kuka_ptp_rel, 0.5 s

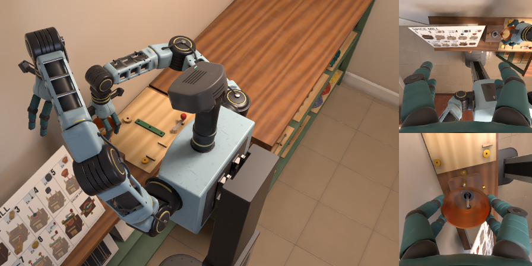R joints 95 26 -87 98 96 -95 -96, 449 -49 236, -1 0 -100, -98 20 0, 67, tips 19 -40 131, 19 43 131, -19 42 131, -19 -40 131. L joints 170 24 -138 71 -27 115 -61, 376 212 583, 0 0 -100, 0 -100 0, 112, tips 19 66 131, 19 -66 131, -19 -66 131, -19 66 131. Torso joints 775. Base. Camera -318 835 1572, 27 -59 -76, -85 -51 9

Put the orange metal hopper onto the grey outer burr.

R: PTP_REL {A1 -6.82, A2 -2.75, A3 -4.09, A4 -1.46, A5 -6.91, A6 5.92, A7 0.64}
R: GRIP(52.4)
L: PTP_REL {A1 0.08, A2 0.08, A3 -0.01, A4 0.09, A5 -0.01, A6 0.00, A7 0.01}
